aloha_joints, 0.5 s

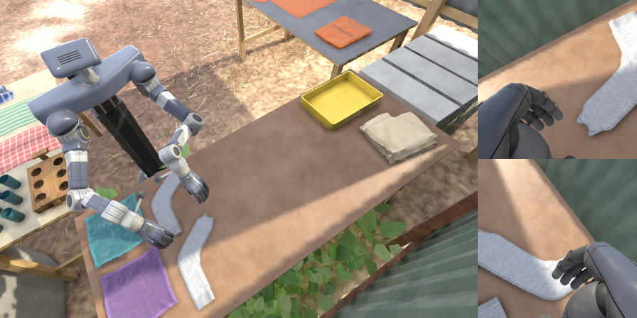R joints 30 70 -50 63 55 -75 1, 671 -199 943, -2 7 -100, 95 31 0, 49, tips 15 15 124, 21 79 125, 4 78 126, -12 79 122, -27 81 109. L joints 3 67 -51 69 25 -86 50, 637 2 943, 2 -8 -100, -100 -7 -1, 48, tips 15 -15 124, 21 -78 126, 4 -79 125, -13 -79 122, -27 -81 109. Torso joints 521. Base. Camera 1164 -117 1959, -43 32 -84, 70 70 -9
[0.055, 1.177, -0.887, 1.205, 0.431, -1.505, 0.866, 0.50, 0.015, -0.015, 0.124, 0.021, -0.078, 0.126, 0.004, -0.079, 0.125, -0.013, -0.079, 0.122, -0.027, -0.081, 0.109, 0.519, 1.216, -0.875, 1.099, 0.952, -1.305, 0.024, 0.51, 0.015, 0.015, 0.124, 0.021, 0.079, 0.125, 0.004, 0.078, 0.126, -0.012, 0.079, 0.122, -0.027, 0.081, 0.109, 0.521, 0.000, 0.000, 0.000]

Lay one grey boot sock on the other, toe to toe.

[0.024, 1.178, -0.889, 1.131, 0.425, -1.448, 0.855, 0.50, 0.015, -0.015, 0.124, 0.021, -0.078, 0.126, 0.004, -0.079, 0.125, -0.013, -0.080, 0.122, -0.027, -0.081, 0.109, 0.477, 1.222, -0.872, 1.010, 0.948, -1.254, -0.011, 0.51, 0.015, 0.015, 0.124, 0.021, 0.078, 0.125, 0.004, 0.079, 0.126, -0.012, 0.080, 0.121, -0.027, 0.081, 0.109, 0.521, 0.000, 0.000, 0.000]
